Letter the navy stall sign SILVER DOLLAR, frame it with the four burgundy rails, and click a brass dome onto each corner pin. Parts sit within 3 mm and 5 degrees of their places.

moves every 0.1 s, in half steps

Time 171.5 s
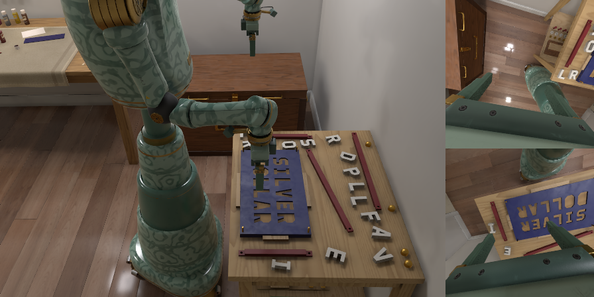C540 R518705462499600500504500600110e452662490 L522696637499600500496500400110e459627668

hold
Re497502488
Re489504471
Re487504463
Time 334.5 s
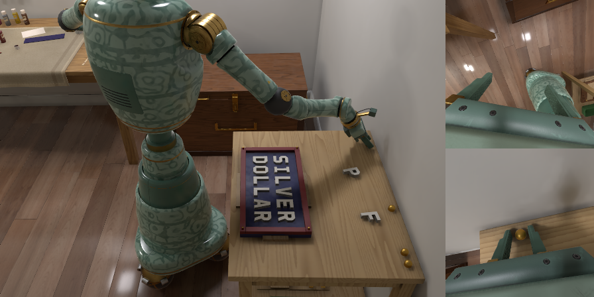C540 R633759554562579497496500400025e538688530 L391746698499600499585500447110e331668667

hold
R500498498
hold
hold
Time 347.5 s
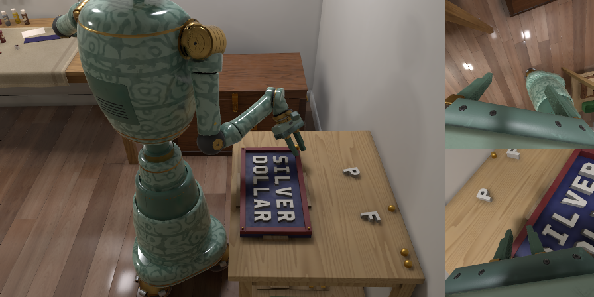C540 R560744525541579454426500433030e482710506 L390746681499600499585500447110e330668649

B456475500
B452474500
B451473500
B450471500
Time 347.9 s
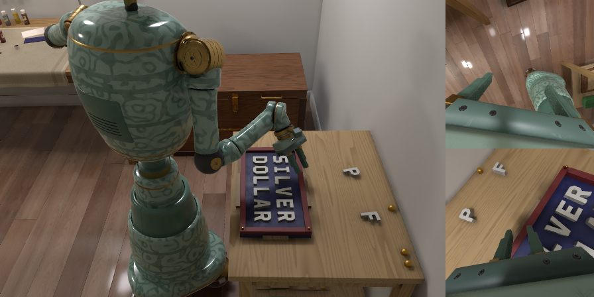C540 R559744502541579454426500433030e480710483 L389746658499600499585500447110e329668626

B450471500
B451472500
B453474500
B456476500
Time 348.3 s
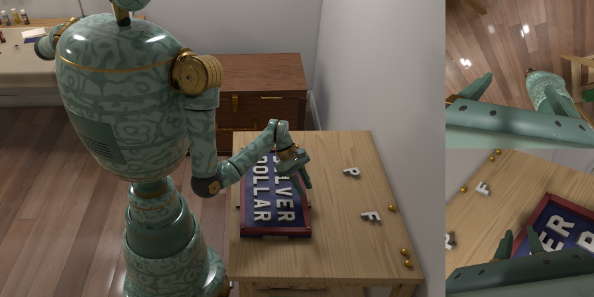C540 R558744477541579454426500433030e479710458 L388746633499600499585500447110e328668602

B460478500
B465480500
B470482500
B475486500
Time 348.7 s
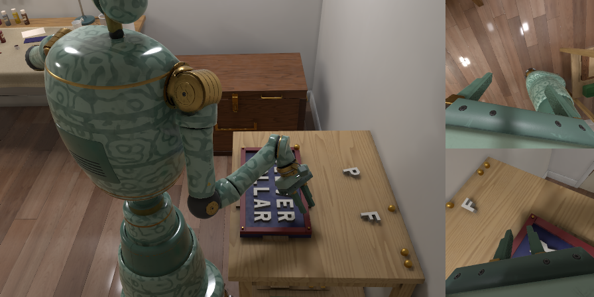C540 R557744460541579454426500433030e479710441 L387746615499600500585500447110e327668584

B481490500
B488493500
hold
hold
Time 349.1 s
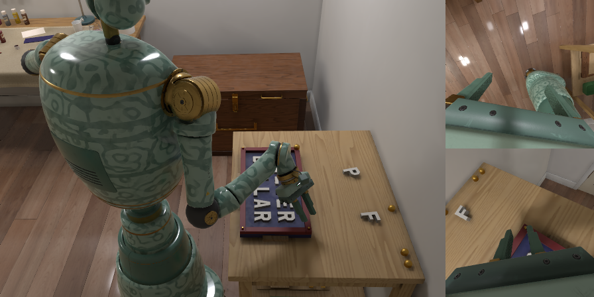C540 R557744453541579454426500433030e478710434 L387746608499600500585500447110e326668577

hold
hold
hold
hold
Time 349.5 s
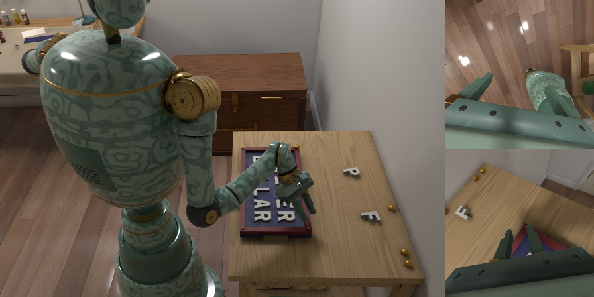C540 R557744453541579454426500433030e478710434 L387746609499600499585500447110e326668577

hold
hold
hold
R525500506500492500504
